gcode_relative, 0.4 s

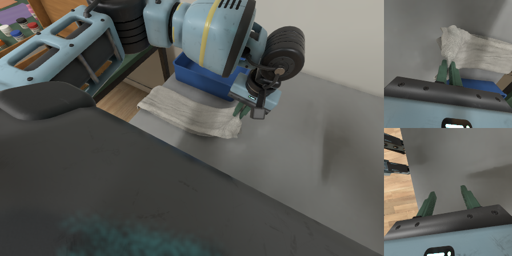R 369 -351 162, 1 42 -91, 100 1 1, 60. L 472 32 128, 2 12 -99, 1 99 12, 7. Base. Head 29 60. Camera 168 32 505, 44 24 -87, 48 -88 0

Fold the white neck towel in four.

T2 G91 G1 X-0.5 Y29.9 Z30.0 A-1.2 B-1.3 C0.4 S4.0
